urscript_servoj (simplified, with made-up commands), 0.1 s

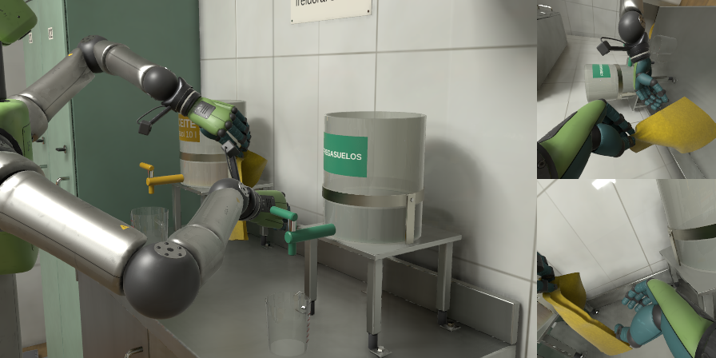R joints 62 46 -70 113 40 -32 108, 565 -4 189, 7 90 -43, 100 -7 0, 36, tips 15 21 124, 21 72 125, 4 73 126, -12 73 122, -28 75 109. L joints 132 38 -116 122 63 -45 15, 540 64 310, 69 23 -69, -31 95 0, 0, tips 15 -37 125, 21 -51 126, 4 -49 126, -12 -47 122, -27 -49 109. Camera 175 -1169 481, 33 93 -18, 94 -33 -1
right: servoj([1.0809, 0.7949, -1.2168, 1.9754, 0.7028, -0.5546, 1.8775])
right: rq_move(158)
right: set_thumb([0.015, 0.021, 0.124])
right: set_index([0.021, 0.072, 0.125])
right: set_middle([0.004, 0.073, 0.126])
right: set_ring([-0.012, 0.073, 0.122])
right: set_little([-0.028, 0.075, 0.109])
left: servoj([2.3054, 0.6578, -2.0275, 2.1214, 1.0985, -0.7799, 0.2629])
left: rq_move(255)
left: set_thumb([0.015, -0.037, 0.125])
left: set_index([0.021, -0.051, 0.126])
left: set_middle([0.004, -0.049, 0.126])
left: set_ring([-0.012, -0.047, 0.122])
left: set_little([-0.027, -0.049, 0.109])

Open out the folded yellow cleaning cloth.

right: servoj([1.0814, 0.7961, -1.2172, 1.9753, 0.7036, -0.5536, 1.8770])
right: set_index([0.021, 0.072, 0.126])
right: set_little([-0.027, 0.075, 0.109])
left: set_thumb([0.017, -0.058, 0.117])
left: set_index([0.020, -0.041, 0.122])
left: set_middle([0.005, -0.042, 0.123])
left: set_ring([-0.012, -0.048, 0.122])
